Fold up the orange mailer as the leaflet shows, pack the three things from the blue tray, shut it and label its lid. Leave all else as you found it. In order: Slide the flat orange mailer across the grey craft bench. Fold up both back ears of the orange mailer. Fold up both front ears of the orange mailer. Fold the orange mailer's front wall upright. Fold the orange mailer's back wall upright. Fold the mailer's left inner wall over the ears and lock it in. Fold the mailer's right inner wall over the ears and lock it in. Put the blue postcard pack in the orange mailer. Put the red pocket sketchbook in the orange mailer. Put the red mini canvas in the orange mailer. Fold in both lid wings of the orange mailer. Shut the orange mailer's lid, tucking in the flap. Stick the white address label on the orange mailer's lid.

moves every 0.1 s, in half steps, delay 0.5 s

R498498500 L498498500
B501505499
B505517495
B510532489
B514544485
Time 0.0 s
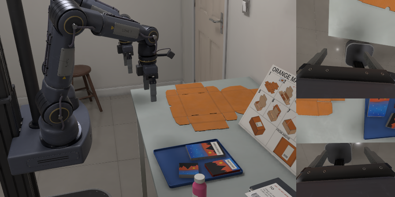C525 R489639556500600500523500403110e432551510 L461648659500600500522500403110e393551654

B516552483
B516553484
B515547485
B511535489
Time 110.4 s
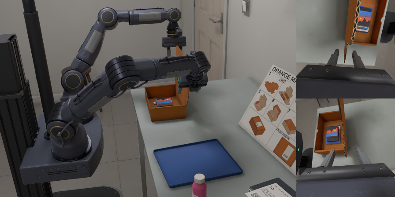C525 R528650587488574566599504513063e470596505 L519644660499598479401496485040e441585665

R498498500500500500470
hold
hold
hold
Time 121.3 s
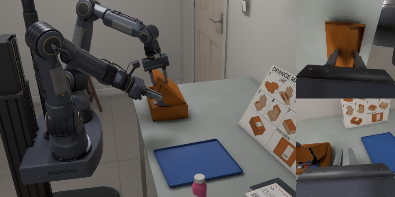C525 R500645562584553510512501401016e413569505 L500651611520598503403520488045e423569645

L490522499502502480500
hold
L500500500500500500500
R498500500
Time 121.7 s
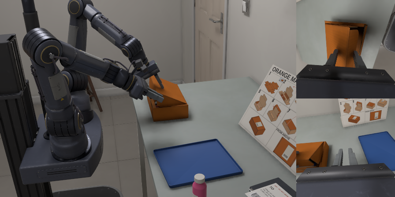C525 R501645559582556510512500401016e413570500 L496659610546589506412547489045e414567646

L500502502499500506512
L498506502497498522500
L498512502495498542500
L496514500494500552500
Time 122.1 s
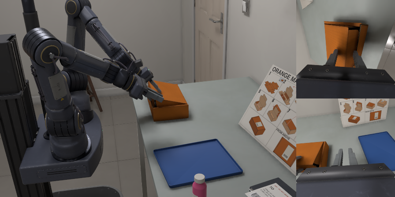C525 R501645559582556510512500401016e413570500 L494664610559580507420560491045e413566643

L494514499494500554500
L492514497492500553500
L492518497492500551500
L494520499494502538500
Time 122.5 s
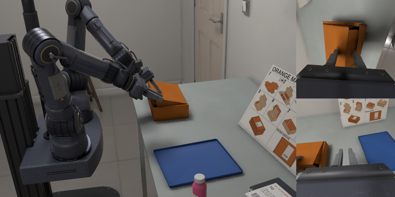C525 R500645559582556510512500401016e413570500 L494664610554584507417554490045e414567644

L496518500497502524500
R498498500 L496510500
L498496502500498504500
L505464509500494502500
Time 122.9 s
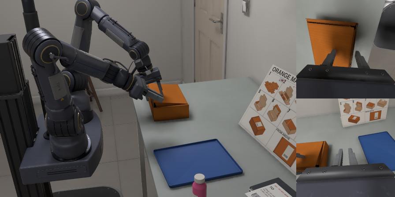C525 R501645559582556510512500401016e413570500 L493667610520598503403520488058e425570644

L518432522500488500500
L537432545500478500500
L555452565500470500500
L562466574500466500500
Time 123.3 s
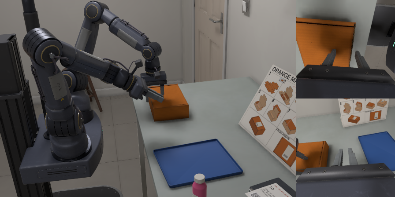C525 R501645559582556510512500401016e413570500 L493670610501600500401501488058e433573644

L562466574500464500500
L564464576502462500500
L557470565502468500500
L532482538500480498500
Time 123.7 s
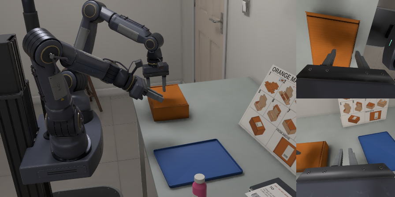C525 R501645559582556510512500401016e413570500 L497659614500600500402500479057e431572645

L508492515
L498496502
hold
B499499500
